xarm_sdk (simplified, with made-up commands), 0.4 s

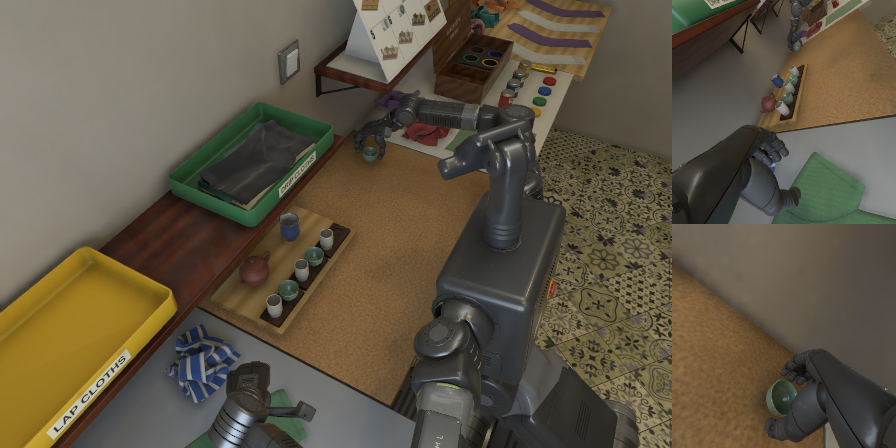R 565 -497 37, 4 0 -100, 100 -1 4, 64, tips 15 8 125, 21 87 126, 4 86 126, -13 87 122, -27 89 109. L 349 392 125, 6 -8 -99, -56 82 -10, 46, tips 15 -16 124, 21 -77 125, 4 -78 125, -13 -78 122, -28 -80 109. Base. Camera 13 690 1047, 35 -60 -72, -87 -49 0
right.set_servo_cartesian([564.9, -497.2, 36.7, 177.8, 0.2, 89.4])
right.set_gripper_position(563)
right.move_thumb(14.7, 7.9, 124.6)
right.move_index(21.2, 86.6, 125.7)
right.move_middle(3.7, 86.4, 125.6)
right.move_ring(-12.7, 86.9, 121.8)
right.move_little(-27.2, 88.8, 109.1)
left.set_servo_cartesian([348.7, 392.2, 124.6, -174.1, 0.3, -145.7])
left.set_gripper_position(407)
left.move_thumb(15.2, -16.4, 124.3)
left.move_index(21.1, -77.3, 125.3)
left.move_middle(4.1, -77.5, 125.3)
left.move_ring(-12.8, -77.9, 121.6)
left.move_little(-27.6, -80.2, 109.3)
base.move(0.0, 0.0, 0.0)

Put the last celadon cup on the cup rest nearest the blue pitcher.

right.set_servo_cartesian([564.3, -497.0, 31.4, 177.8, 0.2, 89.4])
right.set_gripper_position(558)
right.move_thumb(14.7, 8.5, 124.6)
right.move_index(21.2, 85.5, 125.7)
right.move_middle(3.7, 84.8, 125.6)
right.move_ring(-12.8, 85.3, 121.8)
right.move_little(-27.1, 87.4, 109.0)
left.set_servo_cartesian([348.5, 392.4, 124.6, -174.1, 0.3, -145.7])
left.set_gripper_position(410)
left.move_thumb(15.4, -16.8, 124.3)
left.move_index(21.1, -77.0, 125.3)
left.move_middle(4.1, -77.1, 125.2)
left.move_ring(-12.8, -77.5, 121.6)
left.move_little(-27.5, -80.2, 109.3)
base.move(-0.1, 0.1, 0.0)
